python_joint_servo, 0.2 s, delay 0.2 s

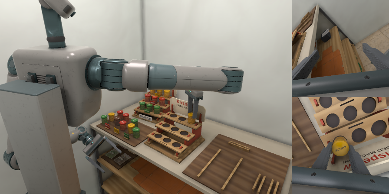R joints 79 70 -90 104 -97 80 -93, 536 -469 1075, 0 0 -100, 78 62 0, 47. L joints -24 2 -16 111 -121 84 -123, 209 -79 869, -15 -88 -44, -78 38 -50, 128. Torso joints 917. Base. Camera -537 -611 1629, 85 35 -38, 37 -93 -2
right.servo_j([1.370, 1.217, -1.577, 1.821, -1.690, 1.403, -1.629])
right.gripper.move(0.047)
left.servo_j([-0.418, 0.034, -0.284, 1.946, -2.109, 1.457, -2.151])
left.gripper.move(0.128)
torso.move(0.917)
base.move(0.000, 0.000, 0.000)

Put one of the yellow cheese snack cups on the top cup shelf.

right.servo_j([1.365, 1.217, -1.578, 1.819, -1.693, 1.396, -1.631])
right.gripper.move(0.042)
